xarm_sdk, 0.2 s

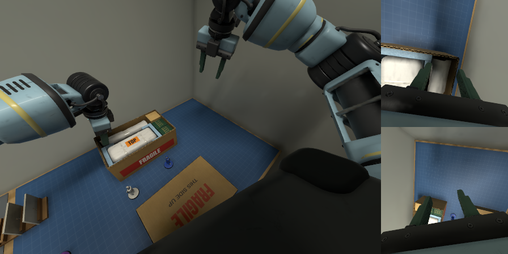R 566 -300 316, 25 -3 -97, -77 -62 -18, 54. L 615 133 127, 13 26 -96, 96 22 19, 54. Base. Head -26 46. Camera 180 -35 505, 63 -30 -72, -44 -90 0
right.set_servo_cartesian([566.3, -300.5, 315.9, -169.7, -10.0, -52.9])
right.set_gripper_position(417)
left.set_servo_cartesian([614.8, 132.5, 127.5, 168.8, -13.0, 105.5])
left.set_gripper_position(420)
base.move(0.0, 0.0, 0.0)
head.move(-25.9, 45.8)

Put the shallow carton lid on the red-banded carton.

left.set_servo_cartesian([614.8, 132.5, 150.5, 168.8, -13.0, 105.5])
base.move(-0.1, 0.2, 0.0)
